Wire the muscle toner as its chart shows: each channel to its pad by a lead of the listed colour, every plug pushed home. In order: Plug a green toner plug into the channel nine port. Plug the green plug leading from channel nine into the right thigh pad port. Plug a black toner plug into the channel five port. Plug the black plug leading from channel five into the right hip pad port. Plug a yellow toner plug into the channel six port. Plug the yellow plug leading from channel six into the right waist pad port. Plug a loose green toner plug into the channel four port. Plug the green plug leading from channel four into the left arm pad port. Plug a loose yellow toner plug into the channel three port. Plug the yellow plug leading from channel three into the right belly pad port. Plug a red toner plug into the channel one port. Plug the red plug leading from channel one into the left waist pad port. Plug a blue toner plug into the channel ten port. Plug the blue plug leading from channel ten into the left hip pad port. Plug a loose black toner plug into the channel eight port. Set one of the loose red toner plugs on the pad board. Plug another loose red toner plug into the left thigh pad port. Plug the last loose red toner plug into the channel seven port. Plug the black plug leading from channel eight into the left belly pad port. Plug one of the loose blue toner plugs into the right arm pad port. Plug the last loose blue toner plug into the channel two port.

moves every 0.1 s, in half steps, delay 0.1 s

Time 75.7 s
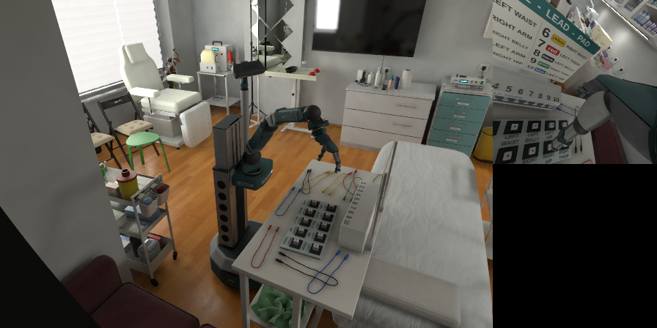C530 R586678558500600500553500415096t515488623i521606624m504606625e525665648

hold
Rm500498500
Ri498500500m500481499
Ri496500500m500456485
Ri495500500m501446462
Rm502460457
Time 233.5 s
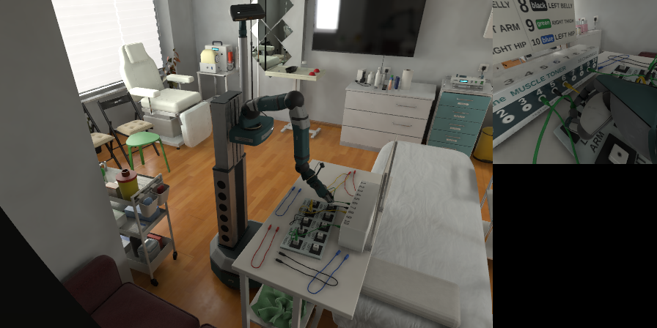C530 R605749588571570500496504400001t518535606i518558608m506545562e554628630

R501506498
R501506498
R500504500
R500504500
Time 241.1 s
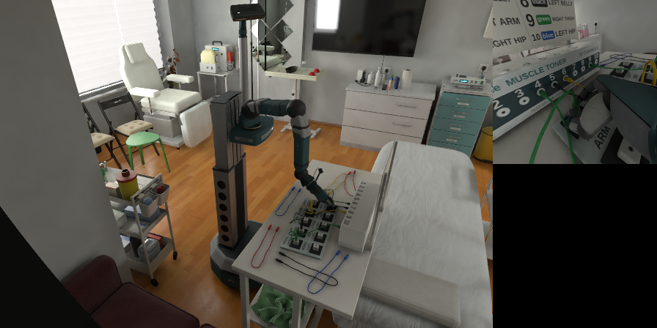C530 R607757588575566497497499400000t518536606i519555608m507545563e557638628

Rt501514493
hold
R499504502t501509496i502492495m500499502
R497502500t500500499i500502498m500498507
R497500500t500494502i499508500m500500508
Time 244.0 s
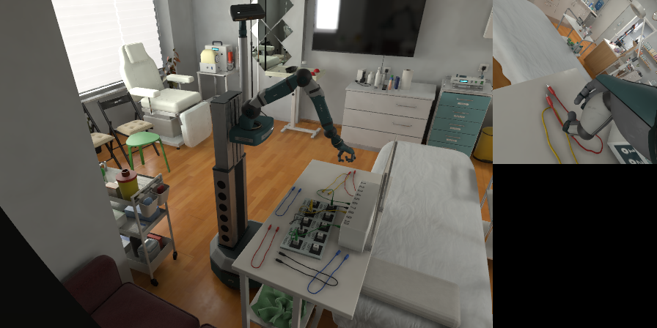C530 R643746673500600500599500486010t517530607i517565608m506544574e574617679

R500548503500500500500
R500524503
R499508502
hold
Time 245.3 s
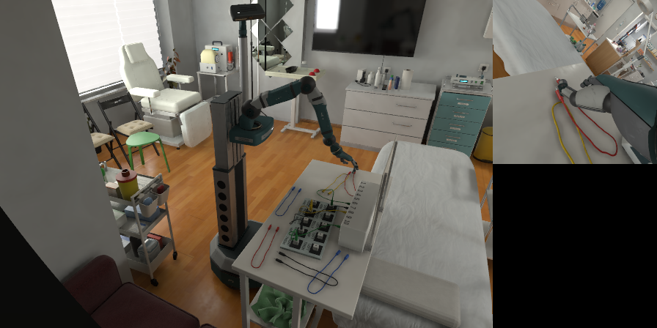C530 R643755673500600500599500486034t569585587i523637604m503631620e577622678

Rt492509494i501500500m501511490
Rt496494506i494478519m499480514
Rt494479512i491445530m499431521
Rt483465512i492420522m501401488
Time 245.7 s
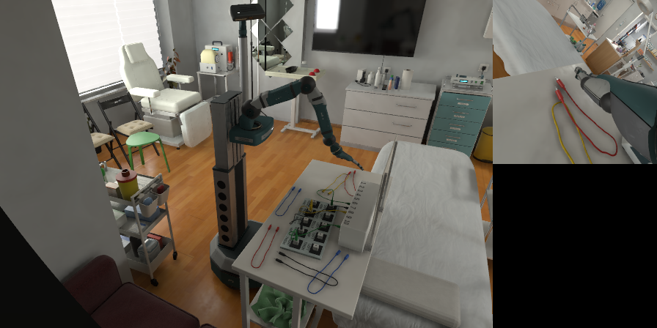C530 R643755673500600500599500486020t557598580i522629611m504637615e577622678

Rt472456501i497435508m503421458
Rt473466495i500464498m503464457
Rt482478494i501487498
Rt490489497i500496499m500498493
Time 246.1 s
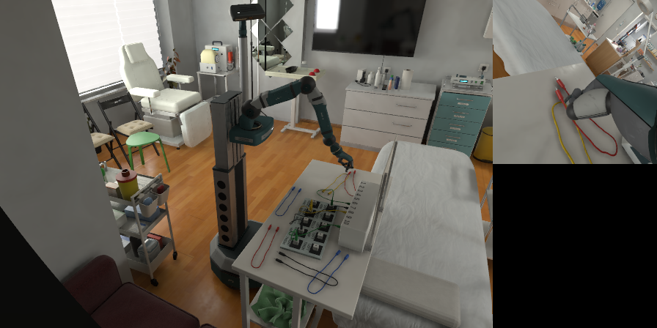C530 R643755673500600500599500486000t528552584i516555627m506544581e577622678

Rt497497498i500498500m500500495
R500508500t498498499i500496499m500500496
R500524500t499498499i501495499
R500536500m500500499
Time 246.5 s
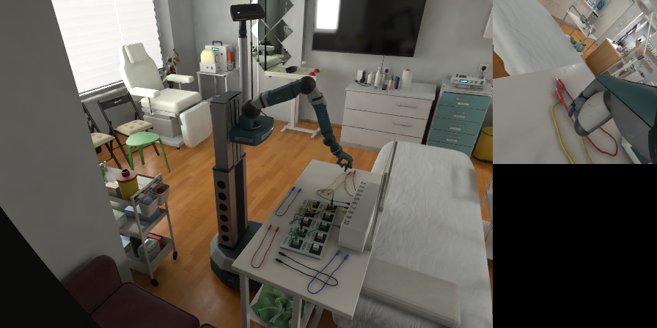C530 R643756673500600500599500486000t522545581i517551625m506543575e577624678

R500538500
R502530507500498500500
R511518523498496499500
R513508537500492497500
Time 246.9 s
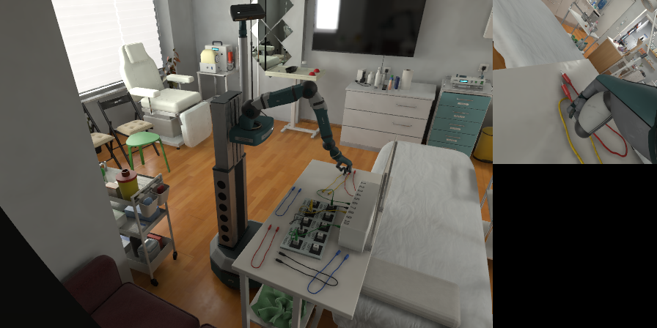C530 R644763674500600500599500487000t521544581i518548624m506543575e580630679

R512502544500492500500i500499500
R510502547500492500500i500499500
R507502548500490500500i499501500
R506500549500490500500
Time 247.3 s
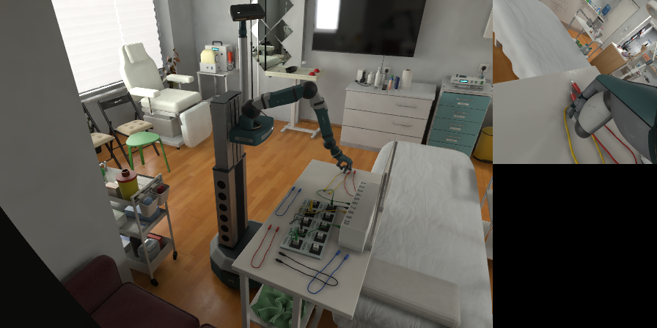C530 R646763683501600500600499494000t521544581i518546624m506543575e581631684

R504500548500490500500
R503492540i499503501
R502474524500496500500i499504501
R502460511i500501500
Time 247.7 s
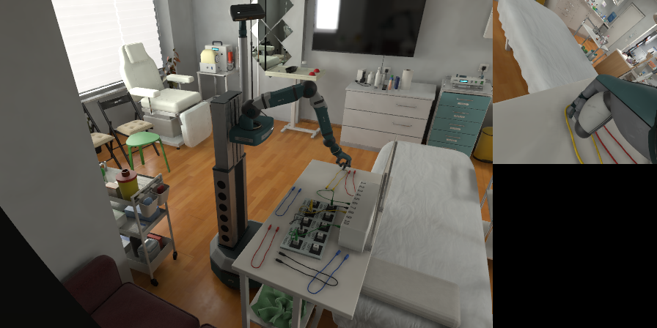C530 R647762692501600500600499500000t521544581i517548624m506543575e580629689

R498458499i500498499
R498470496i501496499
R500486497
hold
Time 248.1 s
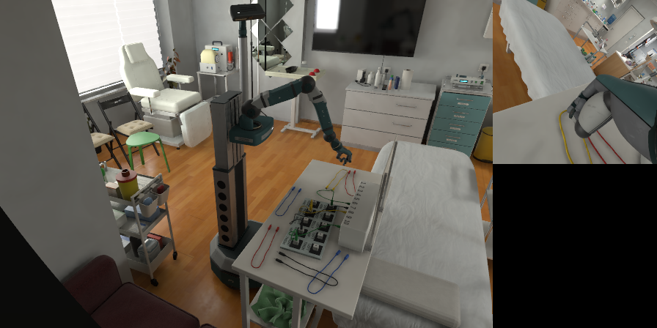C530 R647755692501600500600499500000t521544581i518547624m506543575e578624689

Ri500501500
Ri499502501
Rt500500502i499505502
Rt499498517i498518504
Rt497481538i498531504
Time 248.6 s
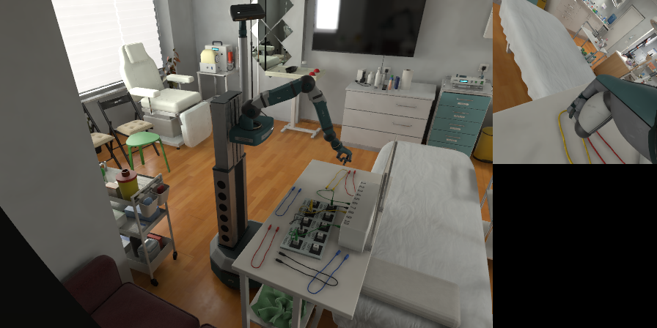C530 R647755692501600500600499500000t521544582i517550625m506543575e578624689

Rt495458540i498548499
Rt495449523i499539497
Rt497462504i500523496
Rt499483498i500513497
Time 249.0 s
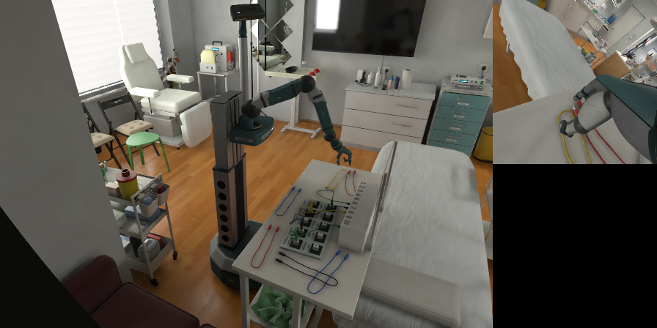C530 R647755692501600500600499500055t516499625i515596626m506543575e578624689

Rt500494499
Rt500497499
hold
hold
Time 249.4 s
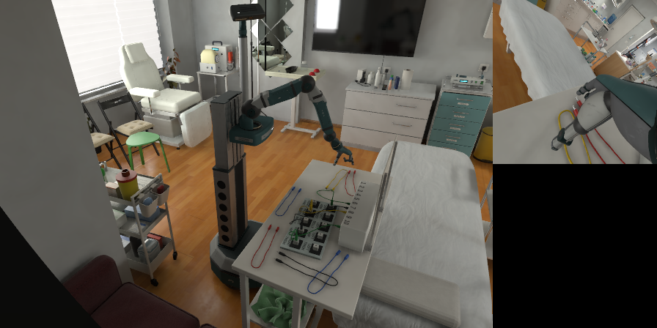C530 R647755692501600500600499500071t515488623i515605623m506543575e578624689

hold
hold
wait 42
R491498476500504500500t500513502i500484501
R478496449497506500500t500515502i500481497
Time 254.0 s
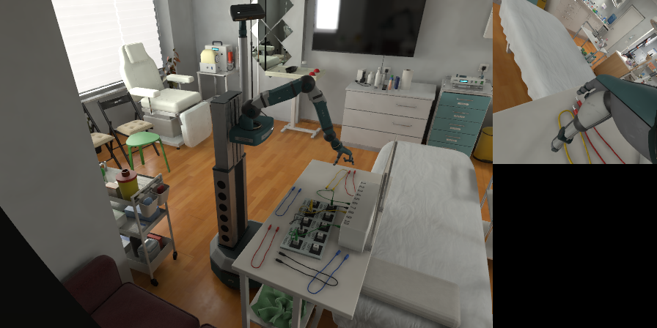C530 R646755690501600499600499499067t515490623i515601624m506543575e578623688

R465494422494506501500t500513501i500484493
R454492407493508500500i501487484
R446492401493510500500i501489487
R442492400492510501500t500500497i502490492
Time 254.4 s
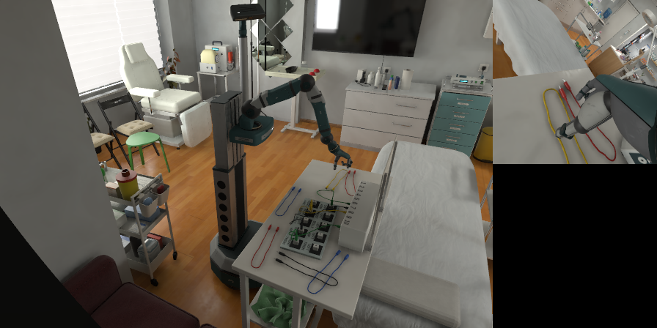C530 R637753672501600495600499493041t515504625i516577610m506543575e575619678

R435490400490510503500t500505493i501491498
R431490405490510503500t500511485i501489500
R426490408490510500500t500511484i500495500
R425494413490510503500t501509489i501496500
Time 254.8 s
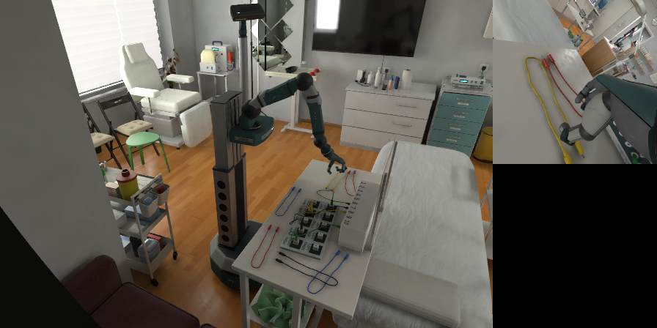C530 R623751653499599488599499485025t516515611i517566608m506543574e569614667

R433500426492510504500t501509495
R444510441493508502500t501511499
R465524467t500504500
R485532487t500500499i500496498m500500498
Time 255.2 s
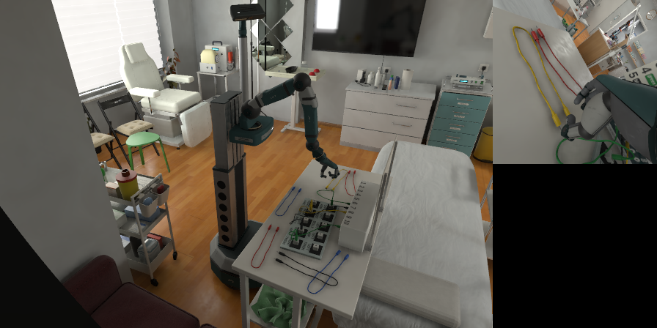C530 R611753641497599484598500480013t517525607i518565608m506543574e567615659

R499522494t501502500i500499500m500501500
R500508497t501504500m500500501
Rt501504500m500500501
Rt500501499i500499499
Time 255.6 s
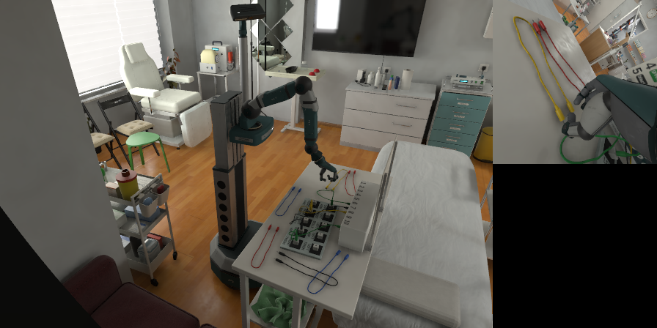C530 R611756640497599483598500480010t518528607i518564608m506544574e568617658

Rt500502499i500497499m500500498
Rt500501500i500501500m500500499
R500504500m500500501
R500520500m500500501
R498536499500500500500
R500544497
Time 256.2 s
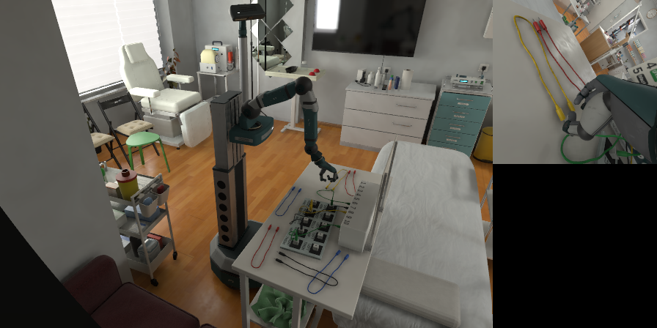C530 R611759640497599483598500480009t518529606i518564608m506543574e570621657

R498542499
R498536499
R500528500t500504500i500497500
R500516500t500502499i500498499
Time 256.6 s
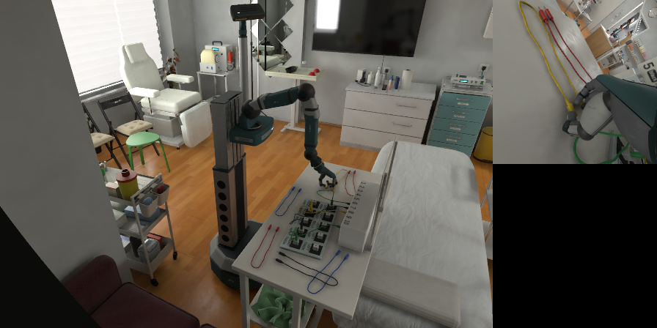C530 R611767640496599483598500480009t518529606i518564608m506543574e572628656

Rt500504498i500497499m500500497
Rt501505498i501496499
R497504500499498502500m500500497
R497504500492488501500i500497500m500500497
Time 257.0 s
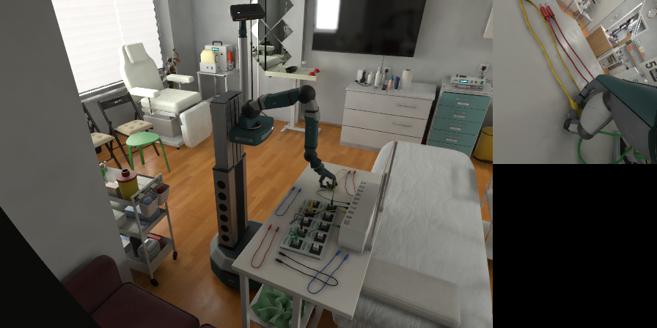C530 R611768640497599483598499480002t518534605i519560606m506543572e573628656

R499504502483476503500i500497500m500500497
R498504503473466503500t500502499i500497500m500500497
R498504503466460502500t500503499m500500497
R496504502463460500500i500497500m500500497
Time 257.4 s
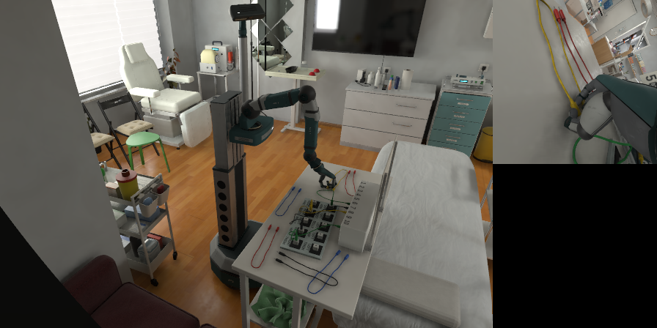C530 R611768640501595468600499499001t518535605i518559606m506544568e574630657

R497504500460460498500t500502500m500500497
R497504500458462494500i500498500m500500497
R499506502457466491500t500500501i500499501m500501499
R499506502458470489500m500501501
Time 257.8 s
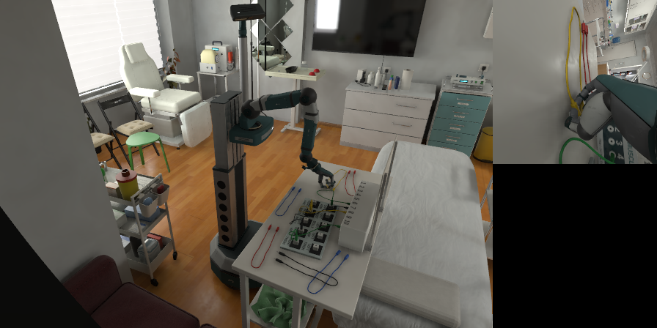C530 R612767639516581444596499527001t518535605i518559606m506544564e576635658

R497506500462476487500i500500501m500500502
R497506500477486491500i500499500m500499500
Rt500500501i500500501m500499509
Rt500502500i500498500m500500508
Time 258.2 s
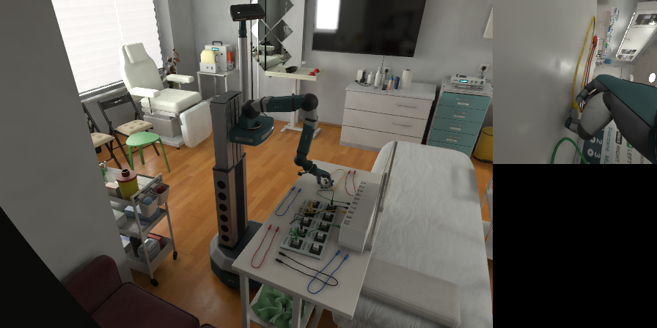C530 R612766639531566431592499540001t517535605i518559607m507544565e578641659

Rt501504499i501496499m500501503
Rt501505498m500500497
Rm500500497
Rm500500497
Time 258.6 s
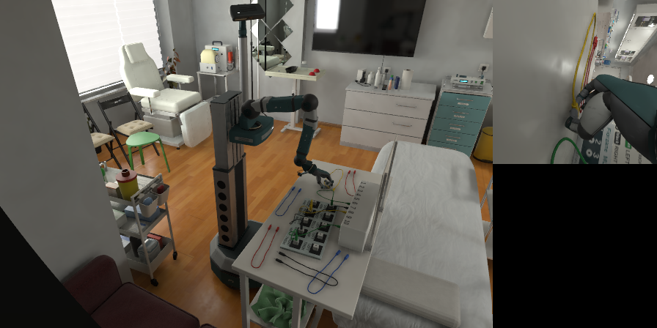C530 R612766639531566431592499540001t517536605i519559607m507543570e578641659

R498504499m500500497
R498490499
R498472499m500500497
R498460499t501504499m500500497
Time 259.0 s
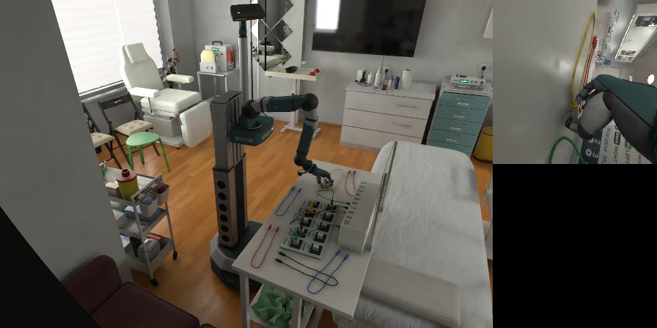C530 R612764639530566431592499540001t517536605i519559607m507543566e577638659

R498460499t501502500i500498500m500501498
R500476497500500500500i500499500m500501500
R501492498m500500501
Ri500498499m500500502
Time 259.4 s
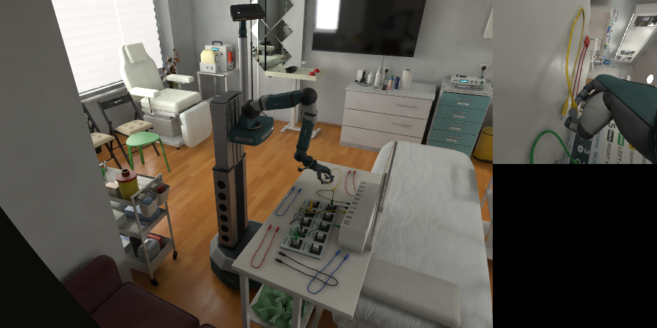C530 R612758639530566431592500540001t518535606i519559608m507544565e576633659

R500500500
R498496499t500503498i500497498
R500472500t501505497i501495497
R500444500t501506497m500500498
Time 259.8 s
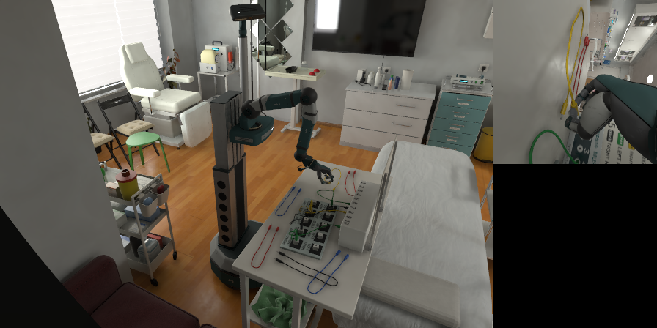C530 R612756639530566431592499540001t518536606i518559607m507544566e575630660

R500412497498500503500i501495498
R504392488494496508500m500501498
R517402463484490525500
R526426435473480540500t500507496i501493497m500501499
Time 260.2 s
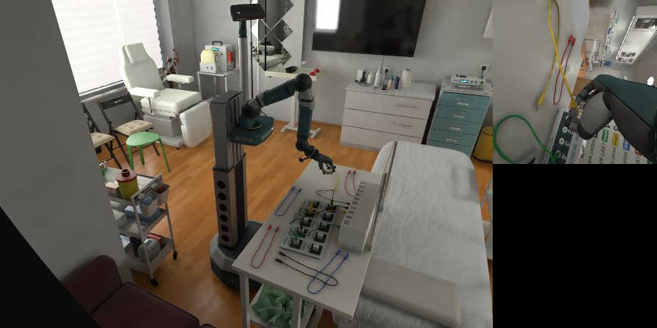C530 R613736636528564428590509543001t518536606i519559607m507545564e564609663

R531460414468472551500t500509496i501492497m500500499
R530486405470466555500t501510495i502491496
R526498400473462557500t502511494i502490495
R522500397478460556500t502512493i502489494
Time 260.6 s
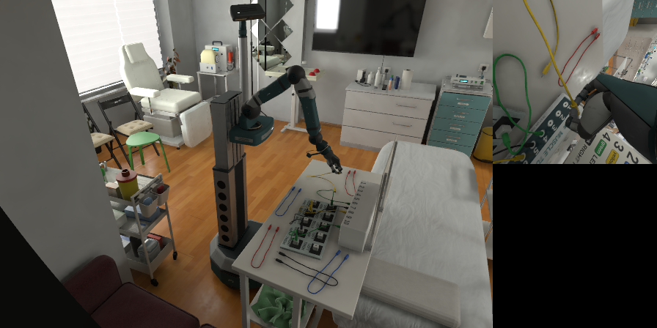C530 R620731616523556421565552555001t518536606i519558607m507545563e558604658

R515508392484458555500
R510520398488458550500t502513493
R506552428495470534500
R503582465498486516500
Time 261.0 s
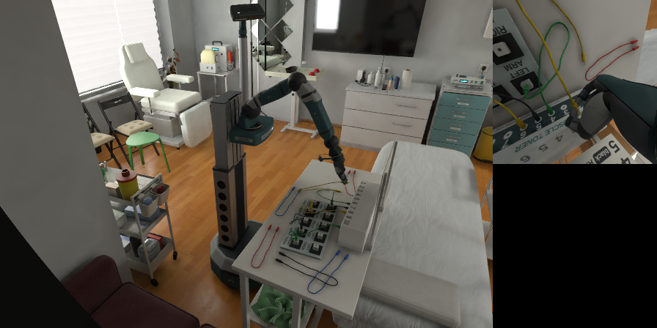C530 R623736596526558422527573563000t518537606i518558607m507545563e560614649

R508586486
R514572491
R517554490
R519538491
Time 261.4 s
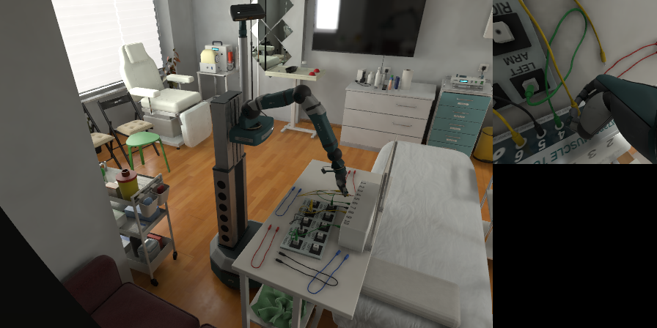C530 R625752593526558423524574563000t518537606i518558607m507545563e566627644

R514518495t501510495i502490495
R506506499t500507497i501494497
R500500503500498500500t500505498i501495498
hold
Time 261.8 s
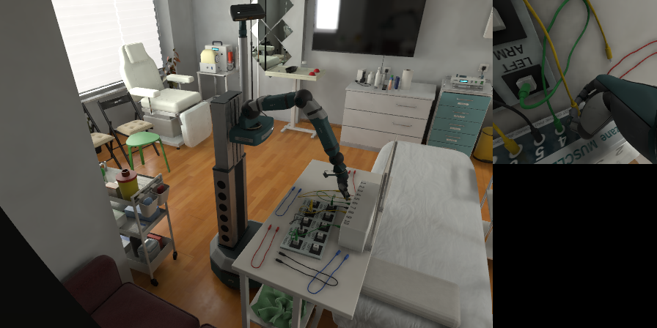C530 R627754593526558423524574563000t517536606i518559608m507545563e567630644

R500500500i501495497
hold
hold
R502500494500502500500
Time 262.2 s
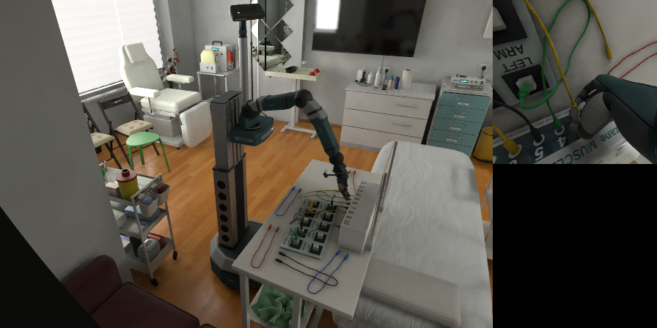C530 R627754593526558423523574563001t517536606i518559608m507545563e567630644

R504498488
R506498489
R505500494
R504500498
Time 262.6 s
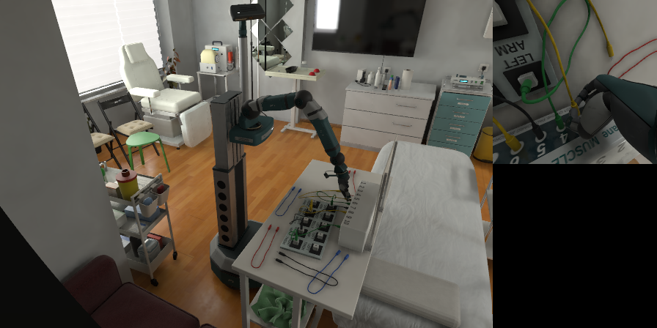C530 R628754591526558423524574563001t517536606i518559608m507545563e567631643

R504500498
R505500496
R508500496
R510498497504508498500
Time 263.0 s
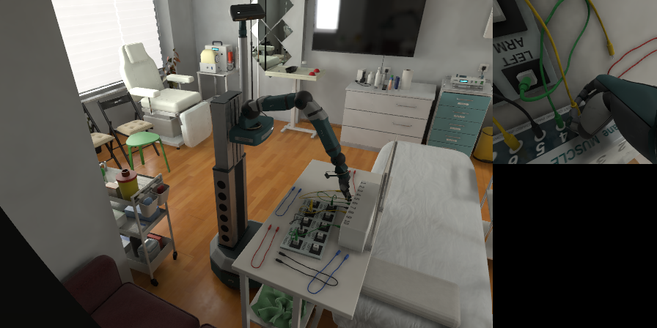C530 R629754590526558423524574563001t517536606i518559607m507545563e567632643

R511498498507514498500t501507497i501493497
R508498499504510498500t501508496i501492496
Rt501509496i502491496
Rt501510495i502490495
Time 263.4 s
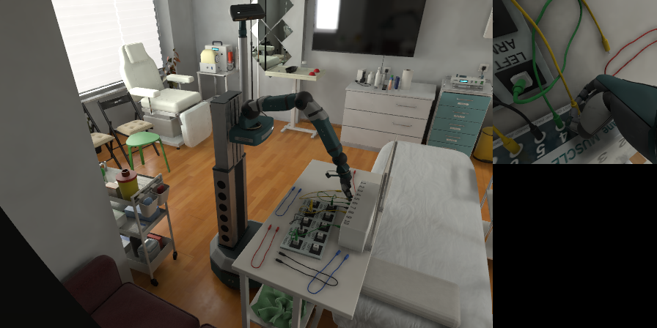C530 R630754590521560423529571564000t518537606i518559607m507545563e567633643

Rt501511494i502489494
R505500496t502514492i503486492
R509498494t502517489i503483489
R516496492t502518489i504482489
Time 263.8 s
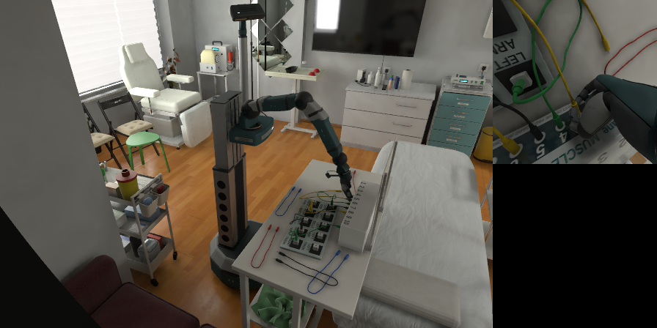C530 R630754590521560423529571564000t518537605i518559607m507545563e568633643

R520496490
R522494487
R522492487
hold
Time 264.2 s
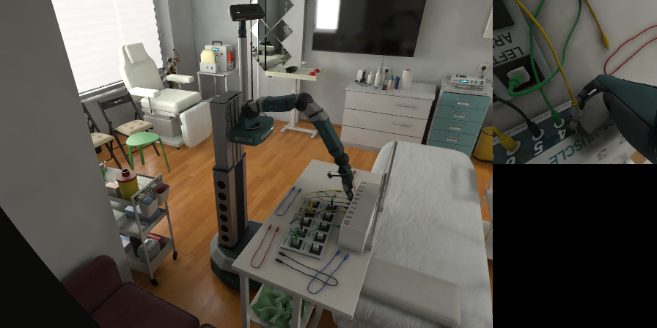C530 R632754589521561423528571564000t520538605i519559607m507545563e568635643

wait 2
R512494494
hold
R515492493
R519492491
hold
